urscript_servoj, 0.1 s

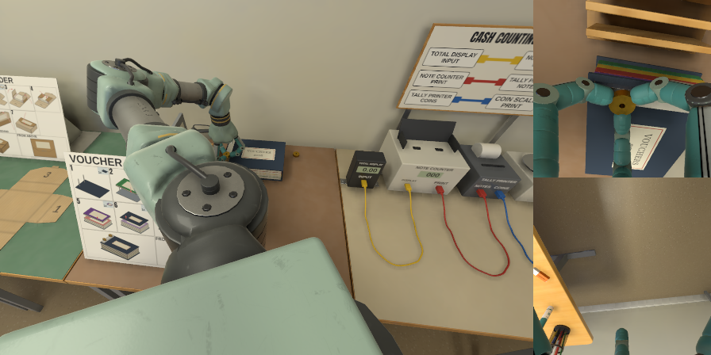R joints 38 106 -57 81 -101 89 105, 245 -707 199, 0 0 -100, 90 44 0, 142, tips 0 -101 134, 88 51 134, -88 50 134. L joints 88 114 -115 83 -107 75 52, 113 720 66, 0 0 -100, -26 97 0, 19, tips 0 18 131, 15 -9 131, -15 -9 131. Torso joints 408. Base. Head 72 47. Camera 46 75 642, 21 64 -74, 95 -32 0
servoj([0.6569, 1.8475, -0.9918, 1.4139, -1.7550, 1.5505, 1.8276]) # right
rq_move(0) # right
set_thumb([0.000, -0.101, 0.134]) # right
set_index([0.088, 0.051, 0.134]) # right
set_middle([-0.088, 0.050, 0.134]) # right
servoj([1.5325, 1.9875, -2.0039, 1.4480, -1.8604, 1.3060, 0.9078]) # left
rq_move(220) # left
set_thumb([0.000, 0.018, 0.131]) # left
set_index([0.015, -0.009, 0.131]) # left
set_middle([-0.015, -0.009, 0.131]) # left
set_torso([0.408])
set_base([0.000, 0.000, 0.0000])
set_head([1.2480, 0.8255])

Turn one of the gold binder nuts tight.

set_index([0.087, 0.050, 0.134]) # right
servoj([1.4666, 1.9749, -1.9841, 1.4483, -1.8090, 1.2591, 0.2664]) # left
rq_move(246) # left
set_thumb([0.000, 0.017, 0.130]) # left
set_index([0.012, -0.006, 0.129]) # left
set_middle([-0.012, -0.008, 0.129]) # left
set_base([0.000, 0.000, -0.0003])
set_head([1.2453, 0.8255])
